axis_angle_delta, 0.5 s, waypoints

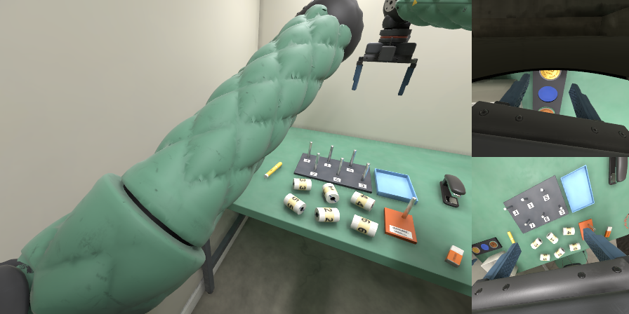R 907 116 338, 0 0 -100, 0 -100 0, 110. L 778 599 65, 0 0 -100, 100 -5 0, 70. Camera 137 59 471, 68 53 -50, 61 -79 -1

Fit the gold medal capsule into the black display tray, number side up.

right position: 0.0 0.0 0.0; rotation: -0.42 -0.57 -0.71 0.1
left position: 0.3 -2.0 6.8; rotation: 0.96 0.22 -0.18 0.1
